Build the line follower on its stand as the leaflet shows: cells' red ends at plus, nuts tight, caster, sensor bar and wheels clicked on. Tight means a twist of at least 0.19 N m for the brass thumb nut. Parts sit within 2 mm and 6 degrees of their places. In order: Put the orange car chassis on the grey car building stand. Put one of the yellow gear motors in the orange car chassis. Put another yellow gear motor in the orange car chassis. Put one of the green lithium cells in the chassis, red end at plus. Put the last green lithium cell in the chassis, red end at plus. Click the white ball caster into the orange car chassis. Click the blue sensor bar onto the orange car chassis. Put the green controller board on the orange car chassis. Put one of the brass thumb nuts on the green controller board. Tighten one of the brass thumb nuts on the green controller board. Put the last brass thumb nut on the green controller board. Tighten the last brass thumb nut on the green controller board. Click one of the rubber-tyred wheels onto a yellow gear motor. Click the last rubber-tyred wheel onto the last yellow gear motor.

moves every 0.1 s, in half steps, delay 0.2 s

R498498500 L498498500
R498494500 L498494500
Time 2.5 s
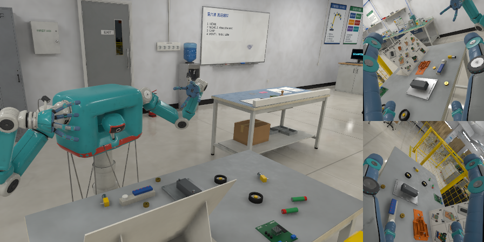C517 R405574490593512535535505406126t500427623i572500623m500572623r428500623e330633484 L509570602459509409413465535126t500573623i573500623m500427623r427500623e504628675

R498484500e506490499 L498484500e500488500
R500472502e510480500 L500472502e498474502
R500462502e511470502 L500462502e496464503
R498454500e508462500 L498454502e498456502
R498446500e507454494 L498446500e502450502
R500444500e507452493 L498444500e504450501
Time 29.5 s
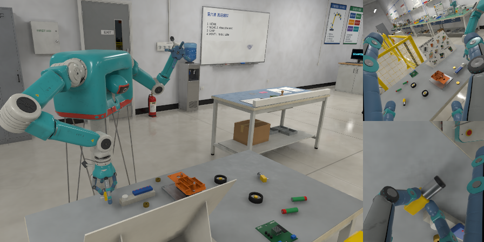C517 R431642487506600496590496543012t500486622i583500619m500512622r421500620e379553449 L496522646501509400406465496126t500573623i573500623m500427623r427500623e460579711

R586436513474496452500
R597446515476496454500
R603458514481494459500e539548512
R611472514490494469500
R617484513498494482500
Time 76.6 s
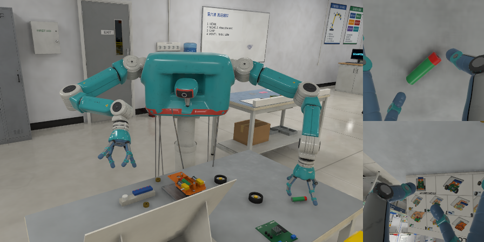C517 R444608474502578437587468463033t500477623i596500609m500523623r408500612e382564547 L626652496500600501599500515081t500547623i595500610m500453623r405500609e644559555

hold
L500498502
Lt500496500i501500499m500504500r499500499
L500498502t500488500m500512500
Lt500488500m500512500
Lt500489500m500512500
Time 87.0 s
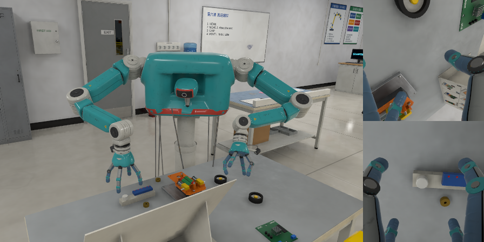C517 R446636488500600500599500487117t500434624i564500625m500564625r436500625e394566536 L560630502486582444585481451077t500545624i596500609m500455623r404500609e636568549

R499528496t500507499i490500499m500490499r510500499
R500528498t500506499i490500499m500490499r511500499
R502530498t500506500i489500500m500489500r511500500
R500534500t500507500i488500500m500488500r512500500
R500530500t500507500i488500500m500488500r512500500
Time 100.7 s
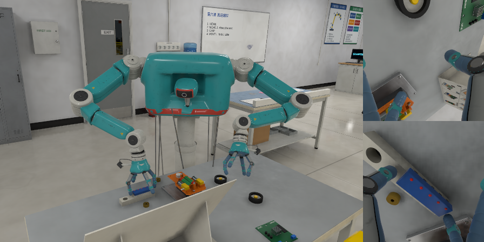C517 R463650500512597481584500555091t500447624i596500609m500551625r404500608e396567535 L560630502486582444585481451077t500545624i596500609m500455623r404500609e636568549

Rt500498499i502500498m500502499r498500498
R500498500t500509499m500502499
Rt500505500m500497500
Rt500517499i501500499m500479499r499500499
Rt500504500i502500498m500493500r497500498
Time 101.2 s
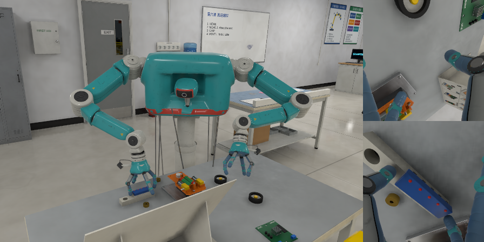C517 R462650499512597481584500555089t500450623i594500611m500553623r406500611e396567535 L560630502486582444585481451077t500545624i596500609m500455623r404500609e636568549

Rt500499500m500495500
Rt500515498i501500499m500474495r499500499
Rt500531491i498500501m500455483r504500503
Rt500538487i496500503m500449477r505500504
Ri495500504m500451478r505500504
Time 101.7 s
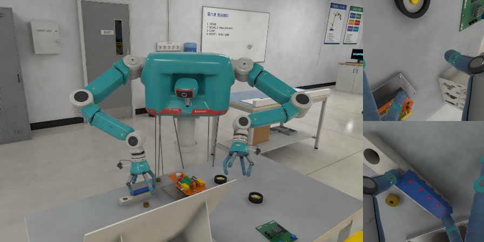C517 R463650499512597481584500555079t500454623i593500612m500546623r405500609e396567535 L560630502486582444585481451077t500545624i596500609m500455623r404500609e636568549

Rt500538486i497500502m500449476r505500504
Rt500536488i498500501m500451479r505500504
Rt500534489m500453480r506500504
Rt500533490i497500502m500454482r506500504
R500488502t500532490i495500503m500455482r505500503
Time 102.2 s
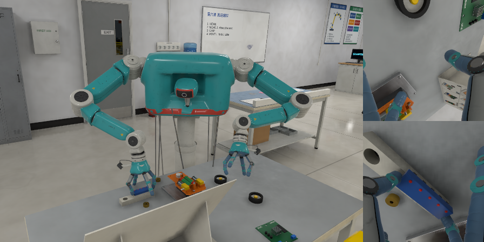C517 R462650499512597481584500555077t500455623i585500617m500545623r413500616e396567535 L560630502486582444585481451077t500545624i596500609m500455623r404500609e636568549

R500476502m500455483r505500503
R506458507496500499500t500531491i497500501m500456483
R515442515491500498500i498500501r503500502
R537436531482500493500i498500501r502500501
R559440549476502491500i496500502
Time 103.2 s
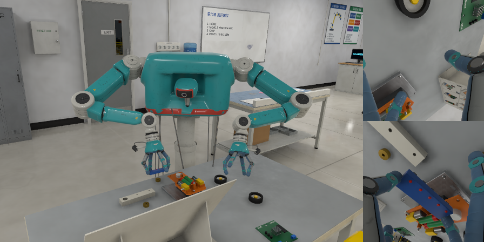C517 R485633517519593467584502554077t500455623i577500622m500545623r421500621e404573534 L560630502486582444585481451077t500545624i596500609m500455623r404500609e636568549

R547522537520500510500i499500500r503500501
R524522519512500508500
R508516509505500503500
R501508504t500533490
Rt500535489m500454481
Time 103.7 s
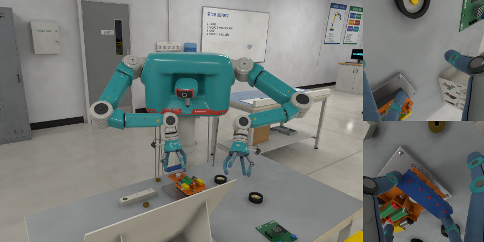C517 R496638526512597481584501554077t500455623i575500622m500545623r424500622e418579531 L560630502486582444585481451077t500545624i596500609m500455623r404500609e636568549

Rt500538486m500450477
Rt500540484m500447474
R500496500m500447473
R500500500
R502504500500500502500
R502506500
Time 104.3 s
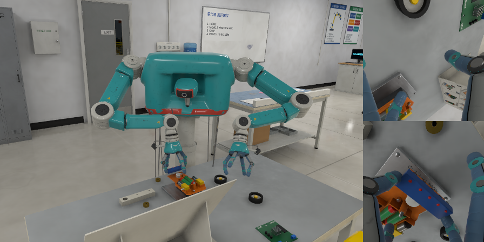C517 R496639526512597481584500554077t500455623i575500622m500545623r425500622e418580531 L560630502486582444585481451077t500545624i596500609m500455623r404500609e636568549

R500502500
R498502502t500539485m500448475
R498506502t500538486m500449476
R500508500t500537487m500450477
R500508502
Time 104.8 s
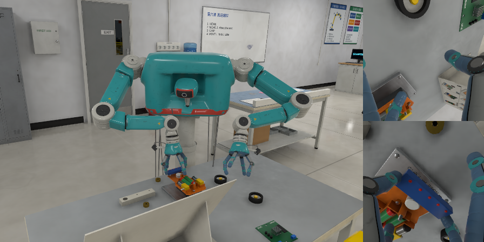C517 R496641526511598481584501554077t500455623i575500622m500545623r425500622e419580531 L560630502486582444585481451077t500545624i596500609m500455623r404500609e636568549

R500506502t500539485m500449475
Rt500540484m500447474
hold
hold
hold
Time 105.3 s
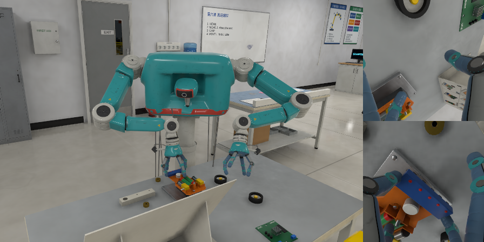C517 R496643526511598481584501554077t500455623i575500622m500545623r425500622e419581532 L560630502486582444585481451077t500545624i596500609m500455623r404500609e636568549

Rt500521496m500470493 L515494501499500496500
Rt500499500m500500501 L535490499498500492500
Rt500498500m500501500 L564486495499500486500
R500496500t500498500m500502500 L590482492498500482500t500496500m500504500
R500488500t500497500m500503500 L610482490499500478500t500495499m500507499
R500478500t500493500i506500497m500507500r494500497 L621484491499500474500t500485497i497500503m500521496r504500503
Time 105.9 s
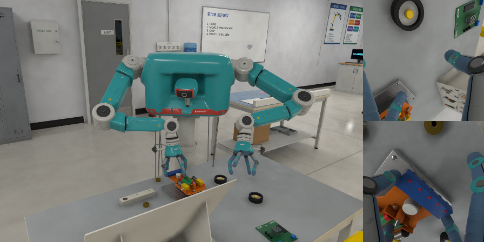C517 R496643526511598481584501554082t500452623i575500622m500547623r425500622e419581532 L570628501493582444583474451077t500545624i596500609m500455623r404500609e642561552

R499458494497504496500t500494500i511500494m500507500r487500493 L625490491500500471500t500495500i501500500m500506500r500500499
R494440483493508493500i512500493m500505500r486500492 L625496491501500473500t500493501m500506501r499500499
R491422467487514488500i511500493r487500491 L626500488503500475500i501500499m500502502
R490410453482518481500i509500494r491500493 L624504489503500475500t500496500
R487404439477524476500i507500495r493500495 L614508491503500477500t500495500m500505500
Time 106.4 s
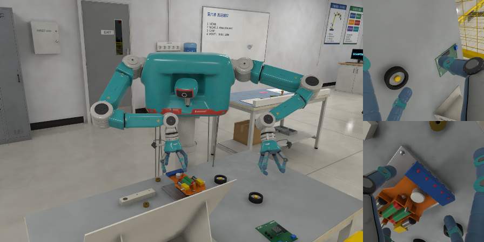C517 R495631522515596475587499549096t500446623i587500615m500555623r411500614e416576530 L607627498514582444574454451052t500533623i595500609m500467623r404500608e652546563

R486402431476528474500i506500495 L601512494504500481500t500491498i500500499m500511497r502500502
R485400428481528475500r498500498 L574508495503500485500t500497500i501500499m500502500r500500501
R485400429485526477500 L546504497502500491500t500493498i501500499m500511497r502500502
R487408435488524480500i502500499 L522500499501500496500t500502501m500497501r500500499
R488420443490522484500r497500497 L506498501i503500497
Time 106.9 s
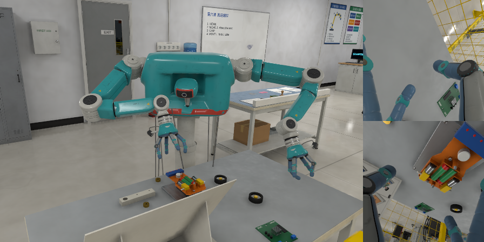C517 R492607505526586455595488530096t500445623i595500609m500555623r405500609e406567528 L630629495526580446566444449038t500526623i594500611m500475622r404500608e654541567

R492440459494516489500r497500497e494474491 Lr498500498
R494460473494510493500e494478493
R498480488r497500497 Li502500498
R500492498
Lr497500497
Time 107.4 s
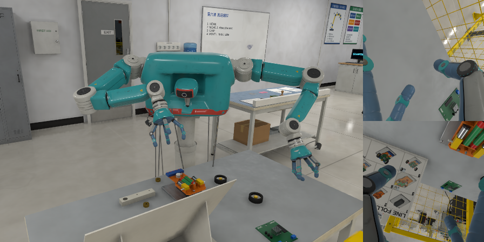C517 R490591493528579445596478517096t500445623i596500608m500555623r407500612e404561527 L632630495527580447565444449041t500528623i594500611m500473623r406500611e654541567

Li502500498r497500497
hold
Li502500498 B494500498
Li502500498 B483500493
Li504500496 B471500489
B460500486
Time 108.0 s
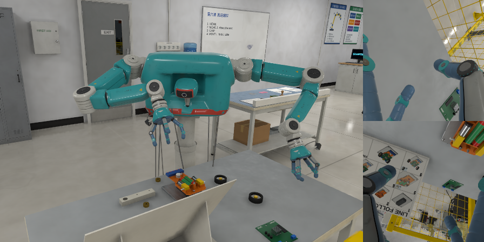C517 R488591497527579445596478515096t500445623i596500609m500555623r407500612e404561531 L630630497526580446564444448042t500528623i591500613m500473623r406500610e654541569

B451499482
B444499477
B438500471
R499496504 L498496502 B435499468
B435498469
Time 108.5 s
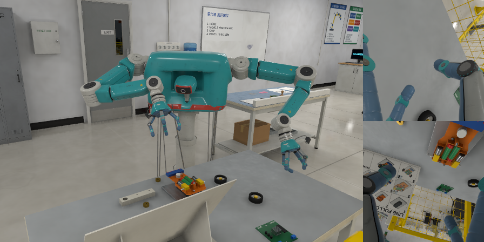C517 R484591525524579443597478510096t500445623i596500609m500555623r407500612e401561565 L625630517523580445561444444042t500528623i592500612m500473623r406500610e653541587

B437498466
B442499464
B449499464
B458499466
B469499470
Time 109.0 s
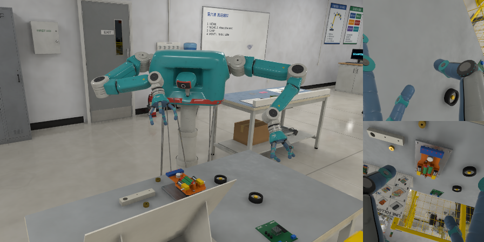C517 R481591559520579442597478504096t500445623i596500609m500555623r407500612e400561604 L621629542519580443558444441042t500528623i592500612m500473623r406500610e653542610

B481498474
B492498477
B498499476
B500498474
B500498477
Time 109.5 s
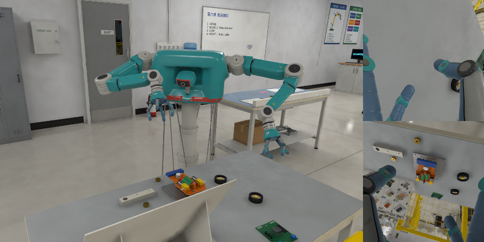C517 R475591570516579441598478498096t500445623i596500609m500555623r407500612e398561620 L614630544516580442554444437042t500528623i592500612m500473623r406500610e651542610

B501497489
L503496504 B507496495
B518495495
R499500496500500498500 B529495499
R496502491 B539497507
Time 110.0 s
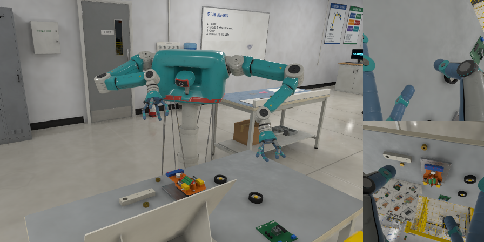C517 R466590570511579439597478489096t500445623i596500609m500555623r407500612e394561626 L602629531510580441548444433042t500528623i592500612m500473623r406500610e645541595

B548498505
B556498501
B562498498
B565498496
B565499495
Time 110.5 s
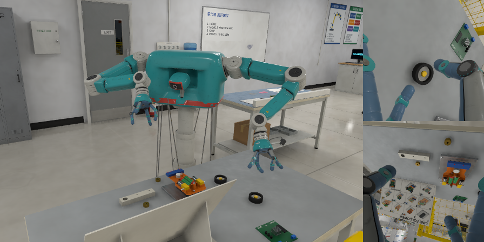C517 R455591547509578439596477485096t500445623i596500609m500555623r407500612e384561607 L589629503508580440545444431042t500528623i592500612m500473623r406500610e634541563

B564499495
B560499496
B554499499
B546498502
B536498504
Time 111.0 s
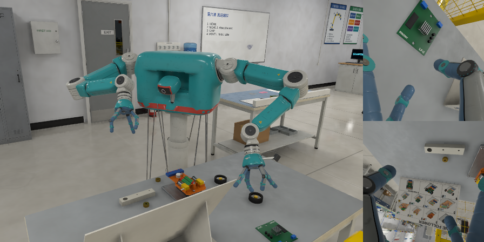C517 R437591519505579438595477478096t500445623i596500609m500555623r407500612e372561584 L568630466504580440540444427042t500528623i592500612m500473623r406500610e617541524

B525498510
B512497516
hold
hold
hold
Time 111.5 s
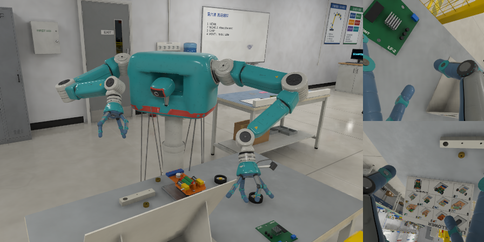C517 R433591509505579438595477478096t500445623i596500609m500555623r407500612e367561574 L564630456504580440540444428042t500528623i592500612m500473623r406500610e613541514

hold
hold
hold
hold
hold
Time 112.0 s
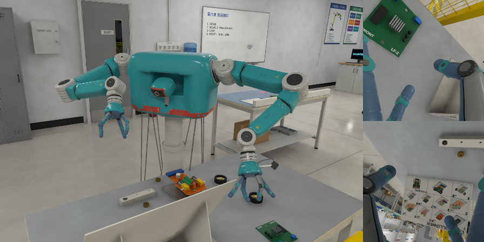C517 R433591508505579438595477479096t500445623i596500609m500555623r407500612e367561573 L565630456504580440540444428042t500528623i592500612m500473623r406500610e613541514

hold
L507502494506500501500 B500500500
L518504490515498501500
L532506479527498503500
L541510471537498503500
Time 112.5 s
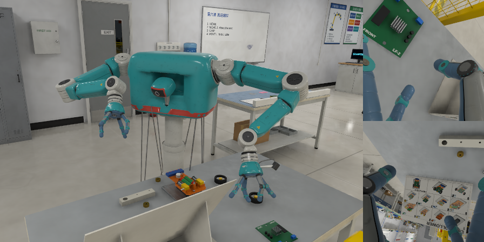C517 R433591508505579438595477479096t500445623i596500609m500555623r407500612e367561573 L566631455504583444541448425042t500528623i592500612m500473623r406500610e613540513

L546510466542496504500
L546510464544496505500e477502478
L542512467544496505500e473522477
L539514473544496505500e466538474
L530508479538498504500e461536471
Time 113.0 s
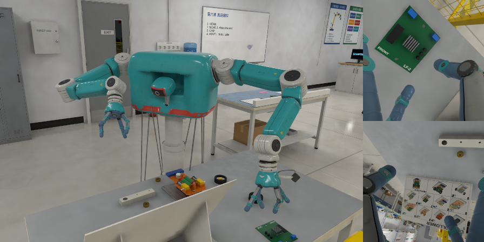C517 R433591509505579438595477479096t500445623i596500609m500555623r407500612e367561574 L579636446502599483545484412042t500528623i592500612m500473623r406500610e608540508

L521504485527500505500
L511500494515500503500
hold
L502496502
hold
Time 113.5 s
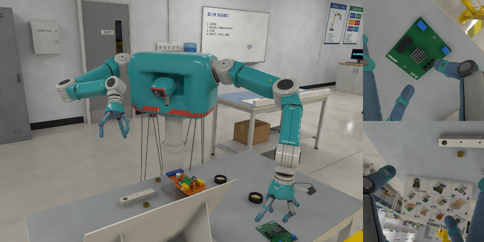C517 R433591509505579438595477479096t500445623i596500609m500555623r407500612e367561573 L583637444499600501546501411042t500528623i592500612m500473623r406500610e601546503

hold
L503506504
L505516505
L508530509
L508540511
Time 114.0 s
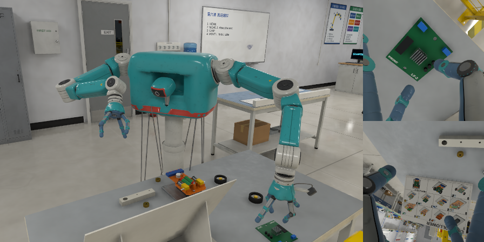C517 R433591509505579438595477479096t500445623i596500609m500555623r407500612e367561573 L583639444499600500546501411042t500528623i592500612m500473623r406500610e601547504

L506544509
L506542507
L503534504
L502528502
L500518502
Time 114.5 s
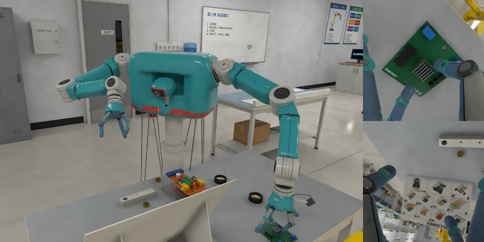C517 R433591509505579438595477479096t500445623i596500609m500555623r407500612e367561573 L585651446499600501546501411042t500528623i592500612m500473623r406500610e598555504

L500510502
hold
hold
L502496502t500495500m500504500r498500498
Lt500487500m500511500
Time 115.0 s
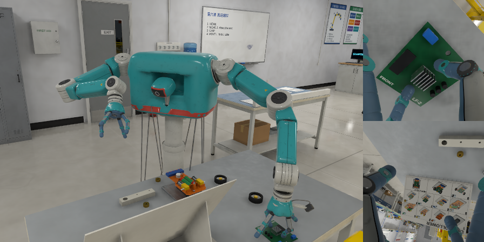C517 R433591509505579438595477479096t500445623i596500609m500555623r407500612e367561573 L585654446499600500546501411042t500528623i592500612m500473623r406500610e596558504

Lm500511500
Lt500488500m500512500
Lt500494500m500505500
Lt500493496m500509495
L500498502t500481487i502500499m500527482r500500499
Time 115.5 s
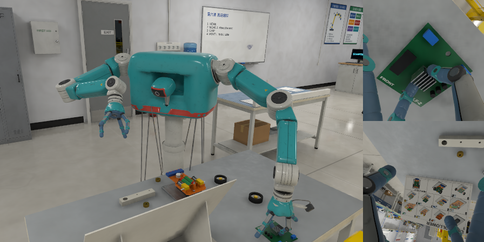C517 R433591509505579438595477479096t500445623i596500609m500555623r407500612e367561573 L585654446499600500546501411021t500515625i592500612m500481624r406500611e596558504

Lt500472478i499500501m500538468r503500502
Li496500503r505500504
Lt500471476i494500504m500541463r504500503
Lt500470476i494500504m500542461r503500502
Li494500504
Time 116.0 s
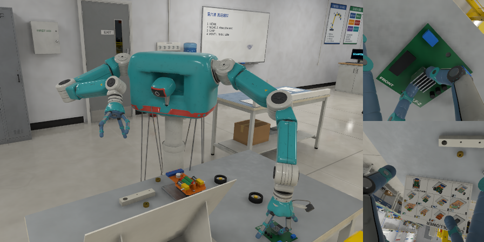C517 R433591509505579438595477479096t500445623i596500609m500555623r407500612e367561573 L585654446499600500546501411017t500513622i589500614m500483623r413500616e596558504

Lt500471476i494500504m500542460r501500500
Li494500503
L500488500i496500502
L498478502i497500502
L495460505496500499500i496500502
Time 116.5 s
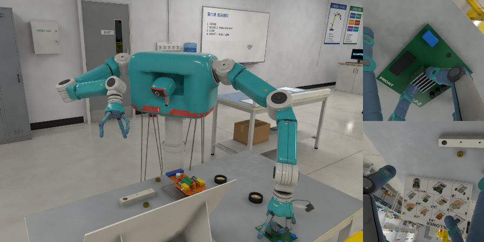C517 R433591508505579438595477479096t500445623i596500609m500555623r407500612e367561573 L585653446499600500546501411017t500513622i580500620m500483623r419500620e596558504

L488448511490500500500
L476442521480498500500i499500501e546432517
L462442534471498498500i499500500
L452446545467500499500
L443450551461500500500i501500499
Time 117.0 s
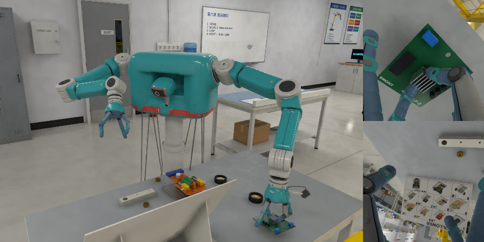C517 R433591508505579438595477479096t500445623i596500609m500555623r407500612e367561573 L580641450501599486547487413017t500513622i578500621m500483623r419500620e606543507

L438454554457498501500t500471477i499500500
L429454562457498501500
L418454568458498505500
L409462572468500511500
L405476575480500514500
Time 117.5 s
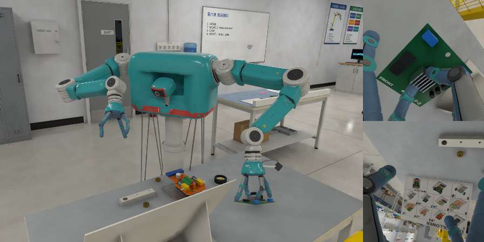C517 R433591509505579438595477479096t500445623i596500609m500555623r407500612e367561573 L562629464501587451548456424017t500513622i576500622m500483623r419500620e614538514

L405486575495502515500
L405494575508502517500
L407496572519502512500
L409498572528500507500
L412498567538500498500
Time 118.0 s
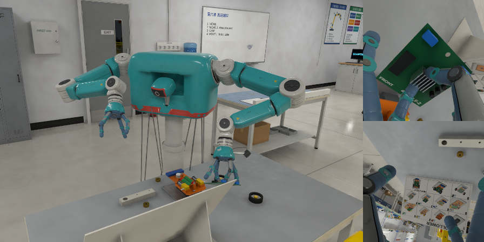C517 R433591509505579438595477479096t500445623i596500609m500555623r407500612e367561573 L536626484489586449553462424017t500513622i576500622m500483623r419500620e608549510

L415500564549498492500
L420502559553498489500
L425506554549500490500
L444510544539500492500
L461516530527498494500m500542459
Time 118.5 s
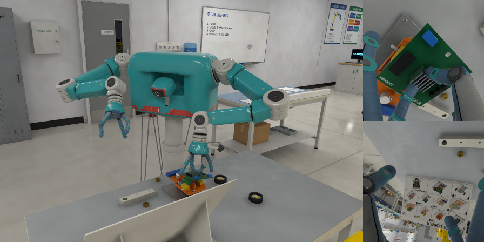C517 R433591508505579438595477479096t500445623i596500609m500555623r407500612e367561573 L514628501496599489552493415017t500513622i576500622m500483623r419500620e587558498

L479516517514498497500
L493512507506500499500
L501506504
hold
hold
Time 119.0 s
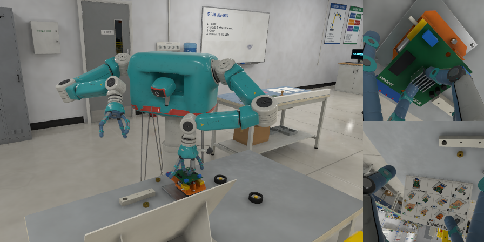C517 R433591509505579438595477479096t500445623i596500609m500555623r407500612e367561573 L509632506499600502553503415017t500513622i576500622m500483623r419500620e580562497

hold
L504500501
L507504503498498502500
L509504502
L507502503
L502502502
